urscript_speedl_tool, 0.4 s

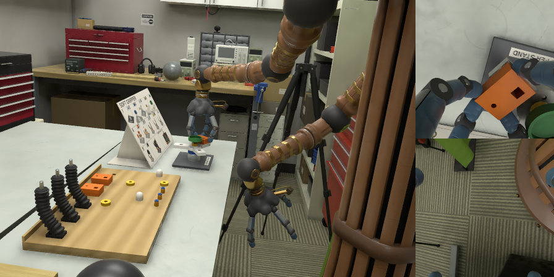R 290 691 1278, 42 85 30, -66 52 -54, 195, tips 0 -110 179, 109 0 179, 0 109 179, -109 0 179. L -4 472 1650, 0 100 0, 79 0 -61, 56, tips 0 61 179, 17 0 179, 0 -15 178, -42 0 178. Base. Camera 1311, 2 28 96, 100 -7 0

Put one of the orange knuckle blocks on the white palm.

speedl(in_tool([0.000, 0.000, 0.000, 0.00, 0.00, 0.00]), a=5) # right
rq_move(0) # right
set_thumb([0.000, 0.000, 0.000]) # right
set_index([0.000, 0.000, 0.000]) # right
set_middle([0.000, 0.000, 0.000]) # right
set_ring([0.000, 0.000, 0.000]) # right
speedl(in_tool([0.000, -0.001, 0.001, 0.00, 0.00, 0.00]), a=5) # left
rq_move(156) # left
set_thumb([0.000, 0.079, 0.009]) # left
set_index([0.069, 0.000, 0.033]) # left
set_middle([0.000, -0.062, 0.029]) # left
set_ring([-0.068, 0.001, 0.018]) # left
set_base([0.000, 0.000, 0.000])
